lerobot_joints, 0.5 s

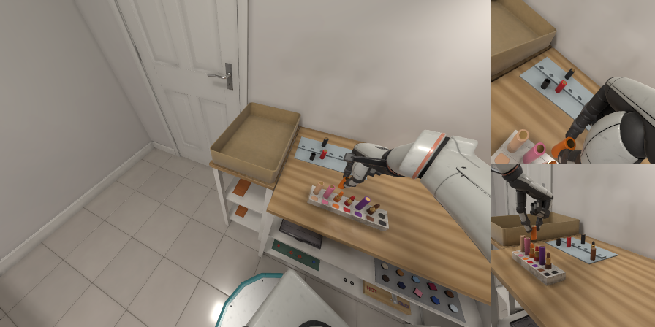R joints -23 -18 125 -5 40 -18, 482 213 147, 2 2 -100, 89 45 3, 5, tips 21 47 177, 23 84 178, 9 64 89, -14 61 80, -31 60 72. Torso joints 347. Base. Camera -5 213 611, 46 48 -75, 72 -70 0
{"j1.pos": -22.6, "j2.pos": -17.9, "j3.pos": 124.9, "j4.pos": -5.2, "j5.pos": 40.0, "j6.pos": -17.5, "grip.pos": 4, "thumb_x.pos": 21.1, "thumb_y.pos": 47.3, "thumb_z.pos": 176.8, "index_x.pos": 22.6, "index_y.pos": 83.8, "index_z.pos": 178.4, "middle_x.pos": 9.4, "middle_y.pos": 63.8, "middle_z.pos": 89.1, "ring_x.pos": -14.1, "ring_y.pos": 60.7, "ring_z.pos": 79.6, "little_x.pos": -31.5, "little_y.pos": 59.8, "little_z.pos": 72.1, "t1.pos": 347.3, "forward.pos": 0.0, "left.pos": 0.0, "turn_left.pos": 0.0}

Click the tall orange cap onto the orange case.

{"j1.pos": -21.2, "j2.pos": -19.2, "j3.pos": 126.3, "j4.pos": -4.5, "j5.pos": 41.0, "j6.pos": -20.0, "grip.pos": 0, "thumb_x.pos": 23.1, "thumb_y.pos": 63.1, "thumb_z.pos": 172.5, "index_x.pos": 25.2, "index_y.pos": 67.9, "index_z.pos": 173.3, "middle_x.pos": 9.4, "middle_y.pos": 63.8, "middle_z.pos": 89.0, "ring_x.pos": -14.3, "ring_y.pos": 61.0, "ring_z.pos": 79.4, "little_x.pos": -31.0, "little_y.pos": 59.8, "little_z.pos": 72.0, "t1.pos": 347.3, "forward.pos": 0.0, "left.pos": -0.1, "turn_left.pos": 0.0}
